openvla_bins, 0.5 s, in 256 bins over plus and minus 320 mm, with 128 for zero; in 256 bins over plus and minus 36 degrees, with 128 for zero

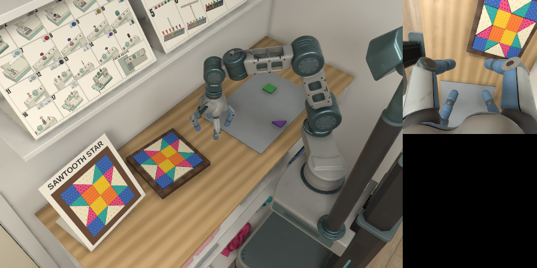R 42 -33 1384, 1 65 76, -19 -74 64, 89, tips 0 -54 157, 54 0 157, 0 54 157, -54 0 158. Base. Camera 1229, -1 -65 -76

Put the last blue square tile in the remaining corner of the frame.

done
